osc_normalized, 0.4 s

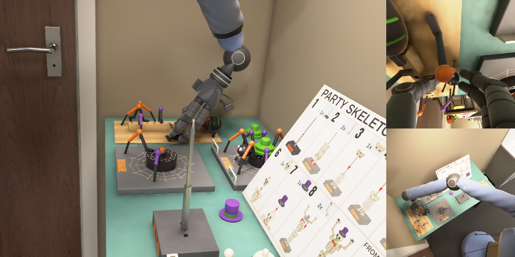R 866 -159 833, -45 35 -82, -73 -68 11, 38, tips 0 -31 177, 15 29 178, -15 29 178. Base. Camera 20 -826 1276, 75 55 -37, 61 -79 8

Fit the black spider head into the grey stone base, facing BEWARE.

[-0.009, 0.005, -0.017, 0.000, 0.000, 0.000, 0.50, 0.000, 0.000, 0.000, 0.000, 0.000, 0.000, 0.000, 0.000, 0.000, 0.000, 0.000, 0.000]
